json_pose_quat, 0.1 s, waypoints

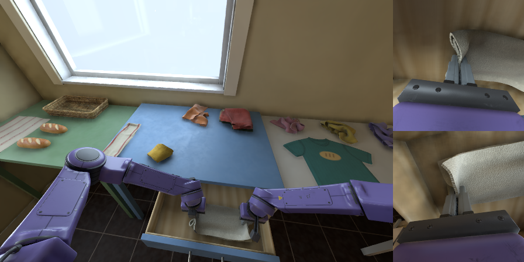R 380 -164 740, 0 8 -100, -1 100 8, 8. L 378 53 739, 0 -8 -100, 1 -100 8, 8. Base. Head 9 41. Camera 134 13 1452, 74 11 -66, 15 -99 0
{"right": {"position": [0.380, -0.164, 0.740], "rotation": [0.001, -0.004, 0.999, 0.038], "gripper": 0.008}, "left": {"position": [0.378, 0.053, 0.739], "rotation": [0.038, 0.999, 0.006, 0.000], "gripper": 0.008}, "base": [0.000, 0.000, 0.000], "head": [0.151, 0.721]}

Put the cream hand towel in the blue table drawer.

{"right": {"position": [0.381, -0.164, 0.739], "rotation": [-0.002, -0.004, 0.999, 0.038]}, "left": {"rotation": [0.039, 0.999, 0.007, -0.001], "gripper": 0.005}, "head": [0.142, 0.720]}
